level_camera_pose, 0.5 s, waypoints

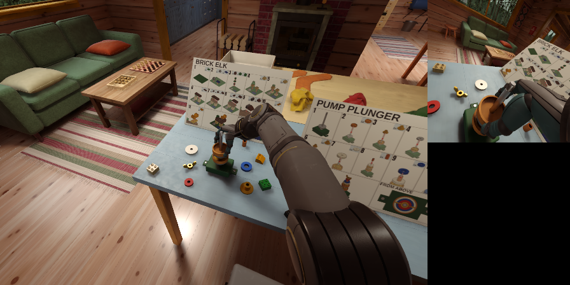R 28 452 445, -29 95 -11, -34 0 94, 54, tips 12 6 105, 21 73 106, 5 72 105. Base. Head 22 44. Camera 1342, 0 69 72, 100 0 0
R507613361471595489466500594054t500500500i500500500m500500500 B500500500 E500500

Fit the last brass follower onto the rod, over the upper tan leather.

R507613361471595489465500594068t500495500i500506500m500506500
